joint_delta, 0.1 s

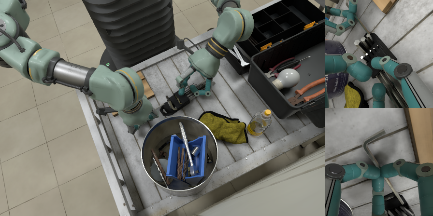R joints 82 25 -99 73 -116 95 71, 556 -155 8, -11 3 -99, -62 78 9, 0, tips 0 -6 133, 9 6 133, -6 2 133. L joints 38 15 -30 88 -141 96 169, 542 -5 33, 10 -75 -65, -93 15 -33, 12, tips 0 -5 144, 16 -10 108, -16 -10 109. Torso joints 206. Base. Camera 858 -147 643, -43 9 -90, 44 89 -12

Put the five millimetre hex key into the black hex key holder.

R500485492486496502490503t500513490i482489485m516492485 L497499497492496497498504t500516508i500499500m500500500 B500500500
